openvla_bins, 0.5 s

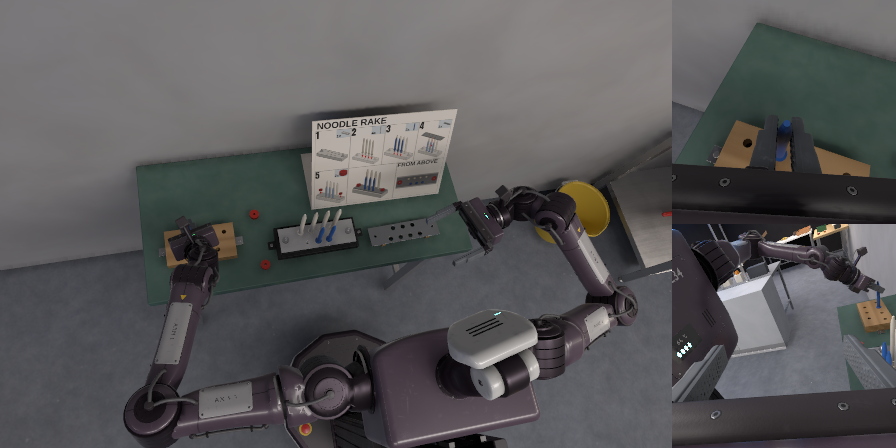R 250 37 1079, -91 41 -11, -41 -78 48, 110. L -397 4 1246, -44 -42 79, 88 -38 29, 11. Base. Camera 1334, 16 -33 -93

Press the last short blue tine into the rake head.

128 128 128 128 128 128 255 133 122 110 128 128 128 0 128 128 128
